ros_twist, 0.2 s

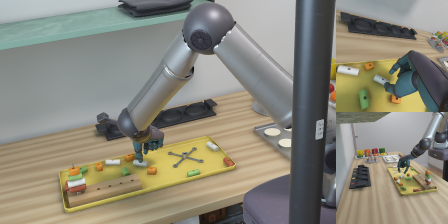R 530 299 867, 24 7 -97, 76 -64 14, 12, tips 15 27 124, 16 66 126, 6 44 74, -10 41 66, -21 40 59. Base. Camera -553 526 1498, 87 -26 -41, -32 -94 -9

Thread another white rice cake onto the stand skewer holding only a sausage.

twist: {linear: {x: 0.017, y: 0.013, z: -0.060}, angular: {x: 0.00, y: 0.00, z: 0.00}}
gripper: {position: 0.013}
thumb: {thumb_x: 0.000, thumb_y: 0.000, thumb_z: 0.000}
index: {index_x: 0.000, index_y: 0.000, index_z: 0.000}
middle: {middle_x: 0.000, middle_y: 0.000, middle_z: 0.000}
ring: {ring_x: 0.000, ring_y: 0.000, ring_z: 0.000}
little: {little_x: 0.000, little_y: 0.000, little_z: 0.000}
cmd_vel: {linear: {x: 0.000, y: 0.000}, angular: {z: 0.00}}
